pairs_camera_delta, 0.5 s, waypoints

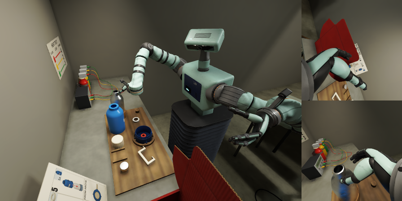R -204 -71 943, -79 35 50, 27 -52 81, 59, tips 12 4 104, 18 75 105, 3 75 105. L 250 70 415, -98 -18 12, 22 -83 51, 81, tips 13 10 103, 18 -89 104, 3 -89 105. Base. Camera 707, 1 -84 -54

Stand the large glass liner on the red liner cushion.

R: position x=-23 y=+12 z=+15 grip=+1 thumb thumb_x=+0 thumb_y=-1 thumb_z=+0 index index_x=+0 index_y=+0 index_z=+0 middle middle_x=+0 middle_y=+1 middle_z=+0 | L: position x=+0 y=+0 z=+0 rotation rx=-0.1 ry=+0.0 rz=+0.0 thumb thumb_x=+0 thumb_y=+0 thumb_z=+0 index index_x=+0 index_y=+0 index_z=+0 middle middle_x=+0 middle_y=+0 middle_z=+0 | base forward=+0 left=+0 turn_left=+0.0
